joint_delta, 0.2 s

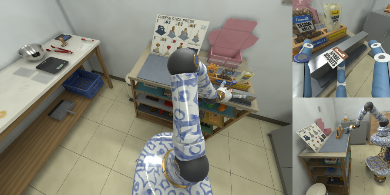R joints -17 46 -54 130 19 -32 146, 474 -364 855, 44 -79 -42, -88 -28 -39, 105, tips 0 -86 146, 71 41 147, 12 -7 128. Torso joints 423. Base. Camera 12 154 1437, 58 2 -82, 4 -100 0

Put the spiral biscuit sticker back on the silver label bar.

R504506504495502500502499t500500500i500500499m500500500 B500500500
